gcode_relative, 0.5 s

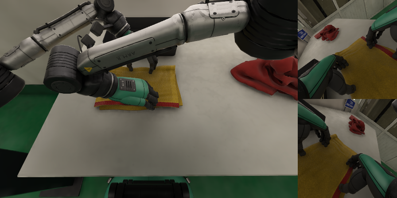R 407 36 823, 14 -2 -99, 16 -99 4, 65, tips 15 7 124, 21 86 125, 4 87 125, -12 87 122, -27 89 109. L 552 32 821, -15 -1 -99, 15 99 -3, 65, tips 15 -7 124, 21 -86 125, 4 -87 125, -13 -87 122, -27 -89 109. Base. Head 0 41. Camera 201 0 1149, 54 0 -84, 0 -100 0

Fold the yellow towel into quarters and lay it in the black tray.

T1 G91 G1 X0.1 Y0.1 Z-6.1 A0.0 B0.0 C0.0 S63.9
T1 M100 (thumb) 0.0 1.6 0.0
T1 M100 (index) 0.0 -2.0 0.0
T1 M100 (middle) 0.0 -1.8 0.4
T1 M100 (ring) 0.0 -1.8 0.1
T2 G91 G1 X0.0 Y0.0 Z0.0 A0.0 B0.0 C0.0 S63.0
T2 M100 (thumb) 0.8 -2.2 -0.1
T2 M100 (index) 0.0 1.6 0.0
T2 M100 (middle) 0.4 1.7 0.4
T2 M100 (ring) 0.0 1.6 0.0
